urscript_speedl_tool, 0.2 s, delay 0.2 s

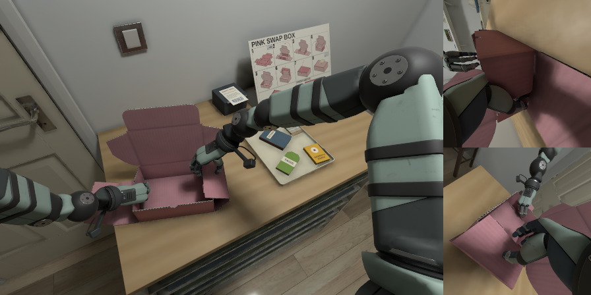R -38 532 367, -1 100 2, -99 -1 -13, 43, tips 13 16 105, 17 63 105, 2 80 109, -11 63 102. L -255 613 346, -16 75 64, -98 -7 -16, 1, tips 6 -24 105, 17 -37 103, 3 -40 104, -10 -40 102. Base. Head -14 49. Camera 634, 0 75 66, 100 0 0

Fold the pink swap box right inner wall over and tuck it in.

speedl(in_tool([0.002, 0.121, 0.109, -0.02, -0.13, -0.01]), a=5) # right
rq_move(147) # right
set_thumb([0.000, 0.000, 0.000]) # right
set_index([0.000, 0.000, 0.000]) # right
set_middle([-0.005, -0.005, -0.001]) # right
set_ring([0.000, 0.000, 0.000]) # right
speedl(in_tool([-0.018, 0.009, -0.041, 0.02, 0.48, -0.11]), a=5) # left
rq_move(178) # left
set_thumb([0.015, 0.023, 0.002]) # left
set_index([0.004, -0.057, 0.003]) # left
set_middle([0.000, -0.045, 0.005]) # left
set_ring([0.000, -0.054, 0.005]) # left
set_base([0.000, 0.000, 0.00])
set_head([0.00, 0.00])
